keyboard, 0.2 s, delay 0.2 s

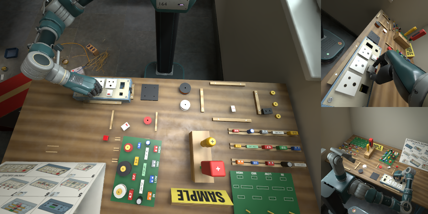R -292 605 284, 2 100 -2, 100 -2 -9, 10, tips 16 30 124, 16 65 125, 7 45 63, -10 43 56, -22 42 51. Base. Camera 667, 0 95 33, 100 -1 0

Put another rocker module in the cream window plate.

> a1 f4 x10 thumb 1 10 -5 index 2 -10 -5 middle 0 0 1 little 1 -1 1
